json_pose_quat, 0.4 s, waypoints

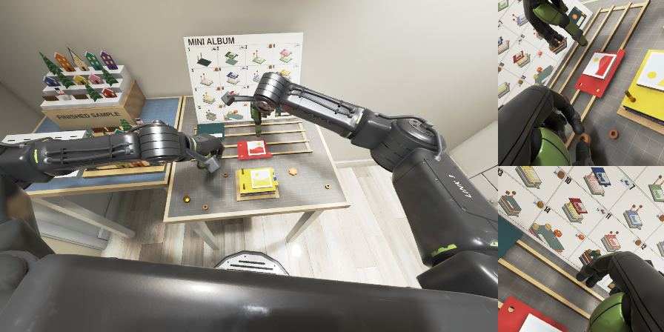R 568 21 94, -1 -1 -100, 99 17 -1, 75, tips 15 2 124, 24 91 126, 6 92 125, -10 41 66, -21 39 59. L 393 140 85, 0 0 -100, -93 38 0, 3, tips 18 -34 106, 20 -58 108, 7 -45 62, -10 -43 56, -22 -42 51. Base. Head 5 57. Camera 93 8 547, 55 5 -84, 9 -100 0
{"right": {"position": [0.568, 0.021, 0.094], "rotation": [0.001, -0.643, -0.766, 0.006], "gripper": 0.075, "thumb": [0.015, 0.002, 0.124], "index": [0.024, 0.091, 0.126], "middle": [0.006, 0.092, 0.125], "ring": [-0.010, 0.041, 0.066], "little": [-0.021, 0.039, 0.059]}, "left": {"position": [0.393, 0.140, 0.085], "rotation": [0.002, 0.559, -0.829, 0.001], "gripper": 0.003, "thumb": [0.018, -0.034, 0.106], "index": [0.020, -0.058, 0.108], "middle": [0.007, -0.045, 0.062], "ring": [-0.010, -0.043, 0.056], "little": [-0.022, -0.042, 0.051]}, "base": [0.000, 0.000, 0.000], "head": [0.086, 0.987]}

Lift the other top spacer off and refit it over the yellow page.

{"right": {"index": [0.024, 0.092, 0.126], "middle": [0.006, 0.091, 0.125]}, "left": {"position": [0.354, 0.060, 0.084], "rotation": [-0.001, 0.614, -0.789, 0.001], "gripper": 0.000, "thumb": [0.018, -0.038, 0.104], "index": [0.020, -0.051, 0.105]}}
